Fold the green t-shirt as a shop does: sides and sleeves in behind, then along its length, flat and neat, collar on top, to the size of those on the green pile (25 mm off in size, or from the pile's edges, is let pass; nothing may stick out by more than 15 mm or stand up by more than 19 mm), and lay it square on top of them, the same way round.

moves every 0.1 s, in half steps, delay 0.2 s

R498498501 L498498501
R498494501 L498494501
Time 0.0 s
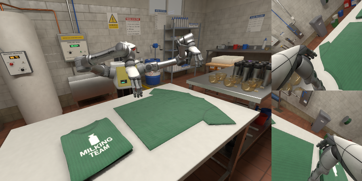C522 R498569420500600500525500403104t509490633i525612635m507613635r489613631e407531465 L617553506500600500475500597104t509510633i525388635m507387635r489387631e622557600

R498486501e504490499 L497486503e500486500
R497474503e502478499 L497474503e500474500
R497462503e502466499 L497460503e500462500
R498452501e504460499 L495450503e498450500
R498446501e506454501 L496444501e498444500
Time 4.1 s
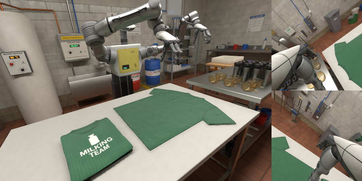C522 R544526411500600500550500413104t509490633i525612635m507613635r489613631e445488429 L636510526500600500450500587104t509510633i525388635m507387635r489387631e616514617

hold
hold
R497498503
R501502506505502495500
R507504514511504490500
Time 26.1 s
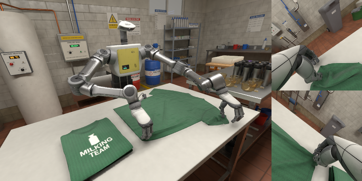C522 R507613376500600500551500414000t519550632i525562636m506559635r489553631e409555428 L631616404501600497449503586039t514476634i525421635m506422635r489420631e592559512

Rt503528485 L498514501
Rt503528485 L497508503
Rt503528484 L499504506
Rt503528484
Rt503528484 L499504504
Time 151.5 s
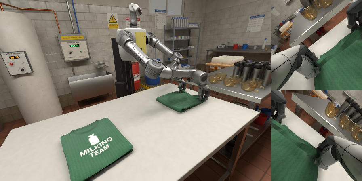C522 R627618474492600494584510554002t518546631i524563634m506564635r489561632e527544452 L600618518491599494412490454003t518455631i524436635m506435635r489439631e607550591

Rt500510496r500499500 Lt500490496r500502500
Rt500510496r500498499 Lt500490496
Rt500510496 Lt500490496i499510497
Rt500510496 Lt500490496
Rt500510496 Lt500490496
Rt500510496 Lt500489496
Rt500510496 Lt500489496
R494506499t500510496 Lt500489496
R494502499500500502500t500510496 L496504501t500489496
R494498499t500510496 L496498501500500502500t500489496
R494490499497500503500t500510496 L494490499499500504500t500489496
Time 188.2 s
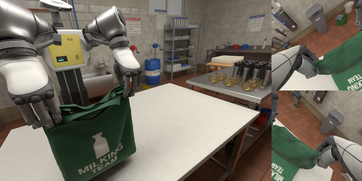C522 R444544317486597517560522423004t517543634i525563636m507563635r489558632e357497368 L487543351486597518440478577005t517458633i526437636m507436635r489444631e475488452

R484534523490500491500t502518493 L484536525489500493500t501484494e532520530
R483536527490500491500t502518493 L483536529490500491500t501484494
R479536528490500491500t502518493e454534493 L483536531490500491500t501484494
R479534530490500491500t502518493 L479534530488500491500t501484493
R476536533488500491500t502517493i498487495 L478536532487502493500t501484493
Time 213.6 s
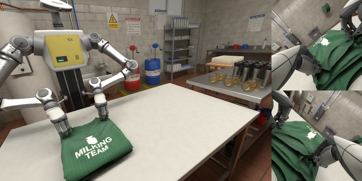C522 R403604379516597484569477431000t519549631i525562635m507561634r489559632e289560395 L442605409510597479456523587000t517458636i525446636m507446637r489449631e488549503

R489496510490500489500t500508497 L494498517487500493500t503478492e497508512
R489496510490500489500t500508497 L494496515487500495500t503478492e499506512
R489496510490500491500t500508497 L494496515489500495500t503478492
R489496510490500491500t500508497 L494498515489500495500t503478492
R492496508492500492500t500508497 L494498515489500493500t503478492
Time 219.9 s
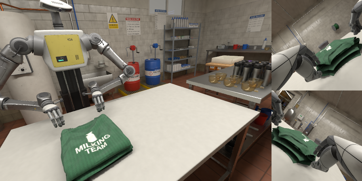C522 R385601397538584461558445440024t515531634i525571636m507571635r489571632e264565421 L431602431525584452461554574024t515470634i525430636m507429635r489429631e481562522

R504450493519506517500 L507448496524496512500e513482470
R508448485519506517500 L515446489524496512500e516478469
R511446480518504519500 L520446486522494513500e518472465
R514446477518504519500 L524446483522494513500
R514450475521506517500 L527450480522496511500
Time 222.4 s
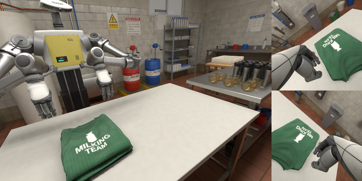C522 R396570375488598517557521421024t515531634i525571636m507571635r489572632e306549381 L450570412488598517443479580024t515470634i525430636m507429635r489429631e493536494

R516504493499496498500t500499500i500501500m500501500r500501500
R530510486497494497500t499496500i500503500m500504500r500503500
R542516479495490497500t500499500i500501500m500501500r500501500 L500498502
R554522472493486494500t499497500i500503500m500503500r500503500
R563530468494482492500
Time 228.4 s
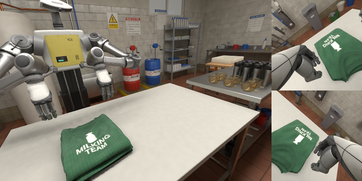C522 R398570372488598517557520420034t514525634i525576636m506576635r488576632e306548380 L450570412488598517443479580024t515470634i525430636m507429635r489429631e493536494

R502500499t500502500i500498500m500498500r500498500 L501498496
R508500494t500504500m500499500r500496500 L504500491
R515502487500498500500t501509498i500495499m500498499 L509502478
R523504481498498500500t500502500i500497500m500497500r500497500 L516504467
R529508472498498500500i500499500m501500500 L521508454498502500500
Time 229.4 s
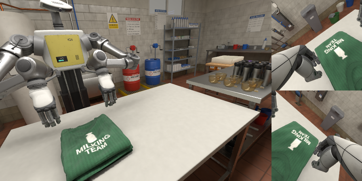C522 R411575359489598514560518422022t516533633i525570635m506572635r489571632e315547378 L459575392490598516446481582024t515470634i525430636m507429635r489429631e490534486

R543536457497496497500t500501500i500499500m500499500 L531536437e481496469
R543540457t500505499i500497499m500498500 L530540443494502499500
R541546456495500497500t500509498i500495499m500497499 L527546445494502499500
R541554456t499495502i500503501m500500501 L527554447
R538558462497500497500m500501501 L523558454497500497500
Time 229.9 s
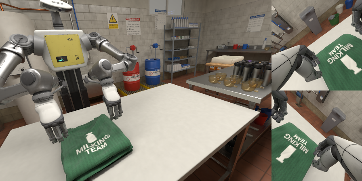C522 R421585348489599513562517423012t517539632i524566634m506570634r489571632e325547379 L466585377491599514448484584024t515470634i525430636m507429635r489429631e484534477

R528558470497500497500 L520558466
R516552483e521510509 L513554480
R508544494t500499500 L506546493496500499500
R503534497 L500536500
R500528500499500498500 L502528500
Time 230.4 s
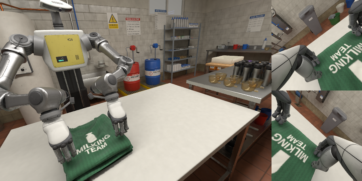C522 R428599341490599511562515423023t515531635i524570635m506571635r489571632e332549381 L471600368492599513448485584024t515470634i525430636m507429635r489429631e477539472

R500520500 L502520500
R500514502 L500516502
R500508502 L498510501
R500504502 L500506502
R502500500
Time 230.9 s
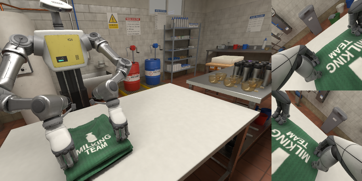C522 R428605340491599511562514423023t515531634i524570635m506571635r489571632e332551383 L471605368492599512448486584024t515470634i525430636m507429635r489429631e475541472

L502498500
R502498499 L502498499
R503498495 L505498495
R506498493 L506498493
R506498493 L506498493
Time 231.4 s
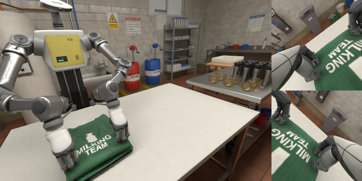C522 R429605339491599511562514423023t515531634i524570635m506571635r489571632e333551383 L472606367492599512448486584024t515470634i525430636m507429635r489429631e475541471

R505498495 L506498493
R505496495 L506498493
R503496495 L506496493e493488484
R503498495 L503496495
R503498497 L503498497
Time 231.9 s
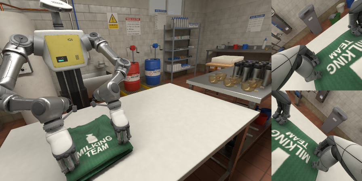C522 R431605337491599511562514423023t515531634i524570635m506571635r489571632e335550382 L474606364492599512448486584024t515470634i525430636m507429635r489429631e473539469

R502498499
L502498500
hold
hold
hold
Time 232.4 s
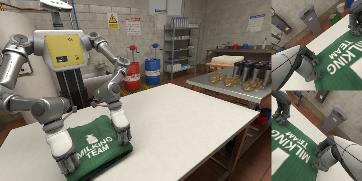C522 R431605336491599511562514423023t515531634i524570635m506571635r489571632e336550382 L474606363492599512448486584024t515470634i525430636m507429635r489429631e473539468

L499498504
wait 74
R500496502 L500496502
R500492502 L500492502
R499488504 L499486504
R499484504 L499482504
R499478504 L499476504
R497470505 L497470505
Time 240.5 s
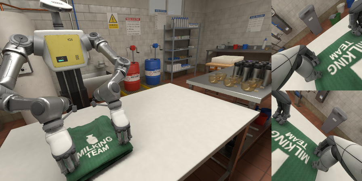C522 R431604336491599511562514423023t515531634i524570635m506571635r489571632e336549382 L474604363493599512448486584024t515470634i525430636m507429635r489429631e474538468

R494462509 L493464511
R488458518498500500500 L490456518499498498500
R478452534497500497500 L482450535497498497500
R466448550497500497500e454500493 L469448552495498497500
R457450560497500497500 L462454565e533502543
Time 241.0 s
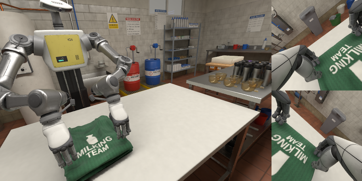C522 R429594340492599509562512423023t515531634i524571635m506571635r489571632e331548380 L472594367494599510447488584024t515470634i525430636m507429635r489429631e479536472

R452460565497500497500 L459462570496498499500e529504542
R448470564495500497500 L458470572495500497500
R446480563495500497500 L456480576495500497500
R442484564495500495500 L452484581495500497500
R439486568493500494500 L447486586495500495500e511522548
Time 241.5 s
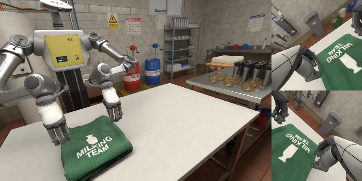C522 R418585354496600504562506422023t515531634i524571635m506571635r489571632e315551382 L463585382497600504446495584024t515470634i525430636m507429635r489429631e487539485

R438488572493500494500 L447490588493500494500e510522545
R440490572493500496500 L449494587493500496500e504524544
R449496570495498497500 L452498581495500497500e499526541
R457502568495500497500 L456502574495500495500e496526536
R465508564495500497500 L462508565495500495500e495526532
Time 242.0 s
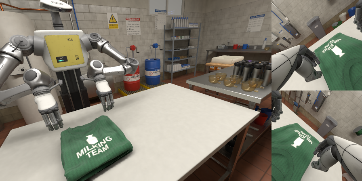C522 R402582371502600497562497422023t515531634i524571635m506571635r489571632e299557389 L450582404501600497445503584024t515470634i525430636m507429635r489429631e488546498

R469508554495500497500 L467510554495500497500e494524527
R473508543497500497500 L473510543497500497500
R480508532497500497500 L480510532
R489506522 L487508522498500500500
R492504515 L493504513498500500500
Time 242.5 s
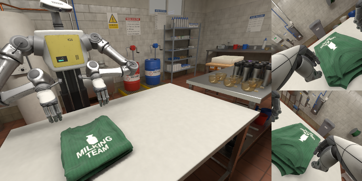C522 R394583384506600493562491422023t515531634i524571635m506571635r489571632e291562396 L441583418505600492446510583024t515470634i525430636m507429635r489429631e487552505

L496500507
R499500504
hold
L500500502
Rt500499500i500501500m500501500r500501500 Lt500498500i500501500m500502500r500501500
R497504505499498498500t500498500i500502500m500502500r500502500 L499504506499502498500t500496499i499503499m500501499r500502500
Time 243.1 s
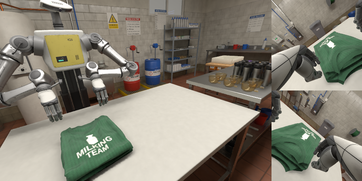C522 R393584387506599492562490422023t515531634i524571635m506571635r489571632e290562398 L440584420505599491446510583024t515470634i525430636m507429635r489429631e486553506

R494512509495498497500 L496512509497502497500t500499500i500501500m500501500r500501500
R491524514493496494500 L492524517491504496500r500501500
R488534518490496491500e463506528 L489536520487506493500i500499500
R485544519488494489500 L489544522486508491500
R485548519486494489500 L489548522484508490500e494518544
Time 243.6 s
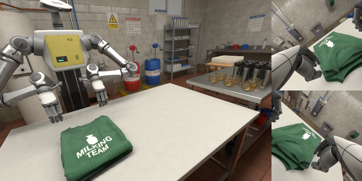C522 R391590389511598486564482425027t515529634i525572635m506573635r489573632e284564402 L438591422509598484450519584021t515468634i525431635m507430635r489430631e485556511

R488548516485492486500 L492548519481508492500e496514544
R493546513485492486500 L492546515481508492500e495514540
R496544509488494489500 L496544509485508492500e493514531
R499542504492498492500 L499542504489504493500e491512522
R500536500494500492500 L502536499491502496500e491510514
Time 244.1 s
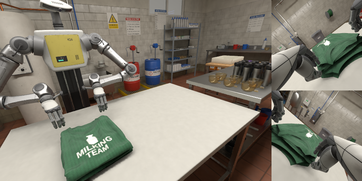C522 R389601391522595476565468432027t515529634i525572635m506573635r489573632e274566413 L437602425515594470457533584021t515468634i525431635m507430635r489430631e483560522

R503530497496500493500 L503530497492500498500e492508508
R505522495 L503520495494500499500
R508512494498500500500 L504512493
R508506492 L505508489
R510504492 L507506489
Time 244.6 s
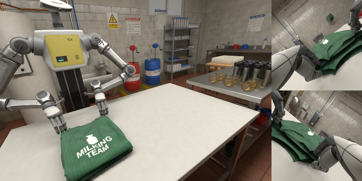C522 R391609390526593473564463433027t515529634i525572635m506573635r489573632e273568417 L438609423518592465459539582021t515468634i525431635m507430635r489430631e481562523

R508504492 L504502491
R508502494 L504502491
R505500495 L504500493
hold
hold
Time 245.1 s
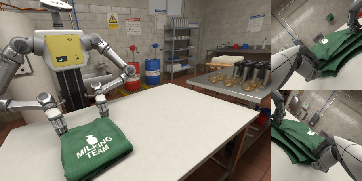C522 R393610388526593473564463433027t515529634i525572635m506573635r489573632e276569417 L439610421518592465459539582021t515468634i525431635m507430635r489430631e481562522

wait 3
L500498502
hold
hold
R500498500497500495500t500503500i500499500r500497500 L500498502497500497500r500502500
R502498500494500492500t501507498i500497499m500498499r500494500 L500498500491500496500t500496499i500502499m500501499r500505500
R502498500490500491500t500502500i500499500m500499500r500498500 L500500500489500495500t500499500i500501500m500501500r500501500
R502498499490500491500t500503500i500496500m500496500r500497500 L500500502489500495500t501497500i500503500m500504500r500503500
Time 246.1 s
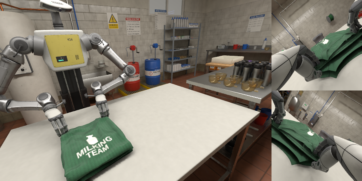C522 R393610387528592471563460434024t515532634i525571635m506572635r489570632e275570418 L439610420519591462459542581020t516468634i525431635m507431635r489433631e480563523

R502500500490500491500m500496501r500497500 L500500502489500495500t500498501e498504501
R502500500492500492500t501504500i500495500m500495500r500495500 L500498500489500493500t500497500i500504500m500505500r500504500
R500498498492500492500t501504500i500496500m500495500 L502498500489500493500t501496500i500504500m500504500
R500498498490500489500i500499500m500499500r500496500 L500500500489500495500t500497499i500501500m500501500r500503500
R500498500490500489500t501509498i500496499m500497499r500496500 L500500502489500495500t501490497i499503499m500502499r500503500
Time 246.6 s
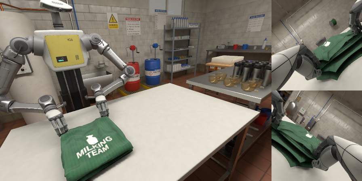C522 R394610386534586463560450438014t516536634i525566635m506566635r489565632e274572423 L440610420524585454462552576011t516464634i525436635m507437635r489437631e479564524

R502498500492498492500t501515495i499492497m500495498r500496500 L500498502489500495500t501485495i499507497m500503498r500503500
R501498502495498495500t501515494i499491497 L500498502493500496500t501485495m500504498
R500500502t500510496m500496499 Lt500490497
Rt500510496m500497499 Lt500491497
Rt500510497 Lt500491497i499506498r500501500
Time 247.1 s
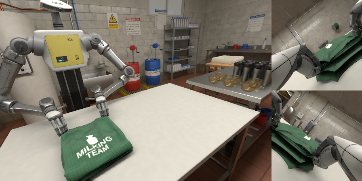C522 R394609386540582459557443441001t518544632i524562634m507562634r489560632e273573426 L440609419526581448463559572000t518455632i524439634m507438634r489440631e478565525

Rt500510496r500499500 Lt500491497
Rt500510496i499493498 Lt500491497
Rt500510496m500497499 Lt500491496i499507498
Rt500510496 Lt500491496m500504499
Rt500510496r500499500 Lt500491496
Rt500511496 Lt500490497
Rt500511496 Lt500490497r500501500
Rt500511496 Lt500490497i499507498
R500498502t500511496 Lt500489496m499504499r500501500
Rt500511496i499492498 Lt500489496r500501500
Rt500511496m499496499 Lt501489495i499509497m500505498r500501500
Rt501511496 Lt501489496r500501500
R497498505t501512496i499492497r500499500 L497498505t501489496
R496498507t501512496 L496498507t501488496
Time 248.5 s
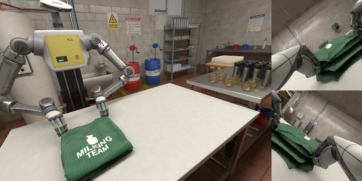C522 R394609386540582459557443441001t518544633i524561635m506561635r489558632e273573426 L440609419526581448463559572000t518455633i524439635m507440635r489443631e478565525

R494498509t501513496 L494498509t501488496
R494498509t501513495m500496498r500499500 L493498511t501488496r500501500
R494498509t501513495i499491497m500495498e496496499 L493498511t501488495m499505498
R494498509t501513495e499496498 L496498507t501488495
R496498507t501513495 L497498505t501488495
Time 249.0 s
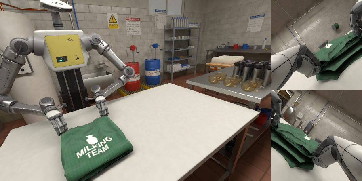C522 R393609387540582459557443441000t518545633i525562635m506561635r489557632e272573427 L439609421526581448463559572000t518454633i524439635m507440635r489444631e478566526

Rt501513495 Lt501488496
Rt501513495r500499500 Lt501488496
Rt501513495 Lt501488496
Rt501513495 Lt501488495i499510497
Rt501513495 Lt501488495r500501500
Rt501513495 Lt501488495m500505499
Rt501513495 Lt501488495i498510496
R497496503t501513495 L499498504t501487495
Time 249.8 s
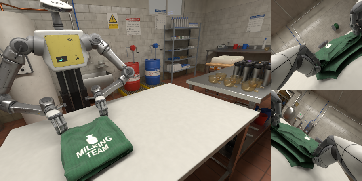C522 R393609388540582459557443441000t518545633i525561635m506561635r489556632e271572427 L438609422526581448463559572000t518454633i525439636m506442635r489445631e477566527

R497496505t501513495 L499496506t501487495i498510496
R494494507t501513495 L498494508t501487495m500504498
R492494508t501513495 L496494507t501487495
R492492508t501513495 L496492509t501487495
R492492508t501513495 L496492509t501487495
R494494507t501513495 L498494508t501487495
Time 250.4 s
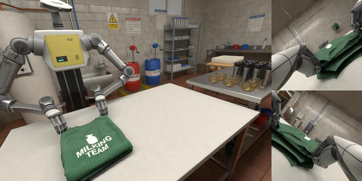C522 R392608390540582459557443441000t518545633i525561635m506561635r489556632e270572428 L438608423526581448463559572000t518454633i525439635m506442635r489445631e478566528

R497496505t501513495 L497496505t501487495e505496495
Rt501513495 Lt501487495
Rt501513495 Lt501487495
Rt501513495 Lt501487495
Rt501513495 L500498502t501487495
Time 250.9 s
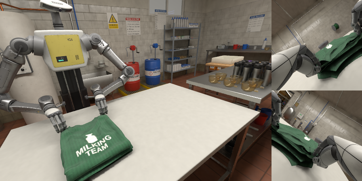C522 R391607390540582459557443441000t518545633i525561635m506561635r489556632e269572428 L438607424527581448463559572000t518454633i525439635m506442635r489445631e478565527

Rt501513495 Lt501487495
Rt501513495 Lt501487495
Rt501513495 Lt501487495
Rt501513495 Lt501487495
Rt501513495 Lt501487495
Rt501513495 Lt501487495
Rt501513495 Lt501487495
Rt501513495 Lt501487495
Rt501513495 Lt501487495
Rt501513495 Lt501487495
Rt501513495 Lt501487495
Rt501513495 Lt501487495
Rt501513495 Lt501487495
Rt501513495 Lt501487495
Rt501513495 Lt501487495
Rt501513495 Lt501487495
Rt501513495 Lt501487495
Rt501513495 Lt501487495
Rt501513495 Lt501487495
Rt501513495 Lt501487495
Rt501513495 Lt501487495
Rt501513495 Lt501487495
Rt501513495 Lt501487495
Rt501513495 Lt501487495
Rt501513495 Lt501487495
Rt501513495 Lt501487495
Rt501513495 Lt501487495
Rt501513495 Lt501487495
Rt501513495 Lt501487495
R497500503t501510496i498492497m500496499r500501500 L497500503t501489496i499509497m500503499r500499500
R494502507t500504499i499495499m500498500r500503500 L496502507t500496498i499506498m500501499r500497500
R494502507t499494501i500502500m500503500r500508500 L496504507t499506501i500499500m500496501r500492500
R495502505t499493501i500503500r500506500 L496502507t498509501i500497500m500494500r500491500
R495502505t499492501m500504500r500506500 L497502505i500497500r500494500
R497502505i500503500 L499502506i500497500m500497500
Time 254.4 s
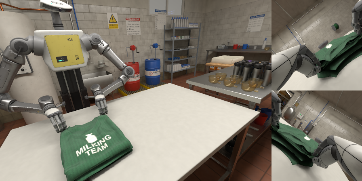C522 R390608391540582459557443441006t517540634i525563635m506563635r489562632e268571429 L437608425526581448463559572004t517459634i525438635m506439635r489438631e478566528

R496500507i500503500m500503500r500504500 L496500507t500503500i500497500m500497500r500498500
R492500508t499495500i500506500m500506500r500506500 L495498511t499505500i500495500m500495500r500495500
R489498512t499495500r500506500 L492498515t499506500i500494500m500494500r500493500
R489496514 L492498517
R486494515e489494504 L492494519
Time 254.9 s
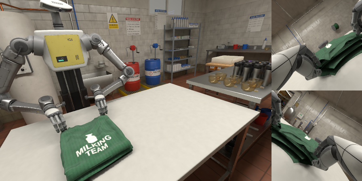C522 R388608393540582459557443441019t516533634i525568635m506568635r489569632e267571431 L436609427526581448463559572017t516466634i525433635m506433635r489433631e477566530

R486492515e489492504 L492492519
R489484514503502503500e494494499 L492484515505498503500
R494470509510504511500 L496472509515498508500
R499462504515504514500 L499462504520496511500
R501458502517502516500 L500456500522496511500e511490478
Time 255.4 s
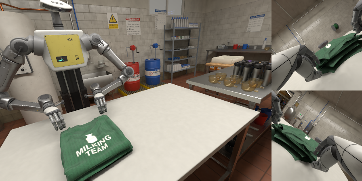C522 R385605396537584461558446438024t515531634i525570635m506570635r489571632e265570431 L434605431525584452461554575023t515469634i525430635m506430635r489429631e477566532

R503454495517504516500 L503454495522496511500e514486468
R507452487517504516500 L509450490522496511500e515484462
R512452482519504517500 L512450482522496511500e514484456
R515452479519504517500 L515450479520496511500e516478450
R516452475519504517500 L518452475520496511500
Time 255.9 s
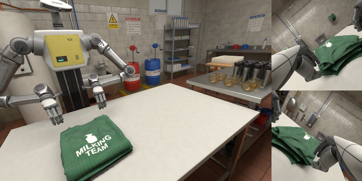C522 R386595395525593473562464430024t515531634i525570635m506570635r489571632e272569419 L435595430517593469454536581023t515469634i525430635m506430635r489429631e481563524

R517456473517502516500 L519456474520496511500
R517460473517502516500 L519460474520496511500
R517464471519504517500 L519464472520496511500
R517468471519504517500 L519468472522496511500
R517472473517504514500e554474445 L519472472520496511500
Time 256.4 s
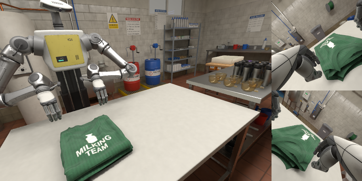C522 R390584387508599491564488424024t515531634i525570635m506571635r489571632e287565402 L440584423506599489448513585023t515469634i525430635m506430635r489429631e485556511

R512480482514502511500e538478460 L513480480514496509500
L506490493
R500494502
hold
R500498502
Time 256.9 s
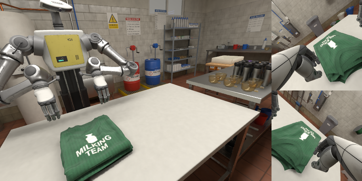C522 R393580383500600500563501422024t515531634i525570635m506571635r489571632e294561395 L443580418500600500446500584023t515469634i525430635m506430635r489429631e486552505

hold
hold
R500500500 L500500500
R500500500
hold
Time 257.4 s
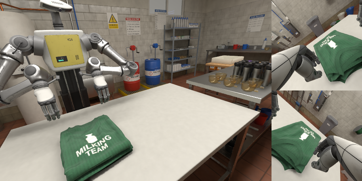C522 R393580383500600500563500422024t515531634i525570635m506571635r489571632e294561395 L443580418500600500446500584023t515469634i525430635m506430635r489429631e486552505

hold
R501502504 L500502502502500500500
R503508505501500502500 L498508501504502501500
R507518506505498505500 L494518499505504503500
R511526507507496506500 L493526496507504506500
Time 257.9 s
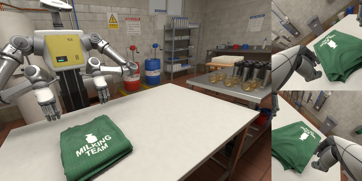C522 R393581383499600500563501422024t515531634i525570635m506571635r489571632e295562395 L443581418500600501446499584023t515469634i525430635m506430635r489429631e486552505

R513534507510494509500 L491534494511506507500
R514540509512494509500 L489540493513508507500e498498489
R513542507512494511500 L489542493515508508500
R511542507512494511500 L493542494515508508500
R509540506510494509500 L495540497511508507500
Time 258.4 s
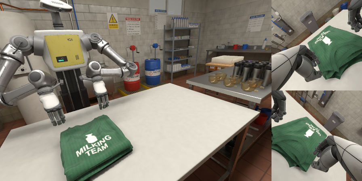C522 R396591385491599510566513426024t515531634i525570635m506571635r489571632e299563395 L440591417494599512452487586023t515469634i525430635m506430635r489429631e485553503

R505540503509496506500 L497540497509506506500
R501538502505498505500 L496540499507502506500
R501536502503498503500 L496536501
R501532502 L498532501502500500500
R501524502502500500500 L498524501502500500500
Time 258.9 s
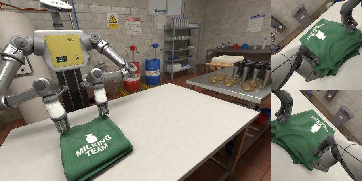C522 R397602386484597516567523430024t515531634i525570635m506571635r489571632e301565396 L439601416490597520456477587023t515469634i525430635m506430635r489429631e483555502

R500516502 L500516502
R500508502 L500508502
R497504503500500502500 L500504502500500500500
R497500505 L499500504
R494498507500500500500 L496498507
